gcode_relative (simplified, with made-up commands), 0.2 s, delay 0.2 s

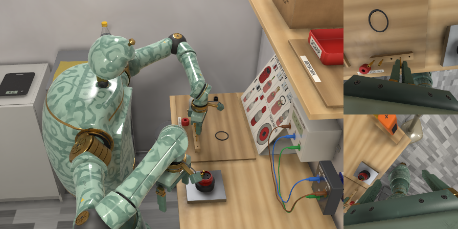R 334 -334 312, 0 0 -100, -50 -87 0, 110. L 408 194 97, -1 0 -100, -24 -97 0, 7. Base. Camera 386 -1090 1216, -6 78 -63, 100 6 -2

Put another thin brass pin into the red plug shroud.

T2 G91 G1 X5.5 Y-41.5 Z13.4 A0.0 B0.0 C0.0 S0.0
